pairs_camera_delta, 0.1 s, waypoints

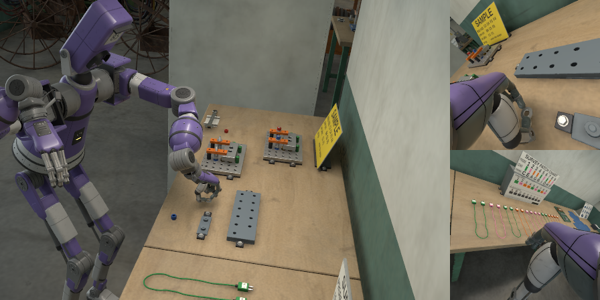R -446 54 1157, -7 87 48, 64 41 -65, 96, tips 15 -12 123, 21 106 124, 4 106 125, -13 107 122. L -62 183 1598, -7 87 48, -80 24 -55, 9, tips 18 -29 107, 18 -63 109, 6 -44 67, -10 -41 59. Base. Camera 954, 7 -87 -48

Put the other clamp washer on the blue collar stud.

R: position x=+1 y=-1 z=+0 thumb thumb_x=+0 thumb_y=+0 thumb_z=+0 | L: position x=+1 y=-11 z=-1 rotation rx=+0.1 ry=+0.0 rz=+0.2 grip=-9 thumb thumb_x=+0 thumb_y=-2 thumb_z=-2 index index_x=+1 index_y=+4 index_z=-2 middle middle_x=+0 middle_y=+0 middle_z=+0 ring ring_x=+0 ring_y=+0 ring_z=+0 | base forward=+0 left=+0 turn_left=+0.0
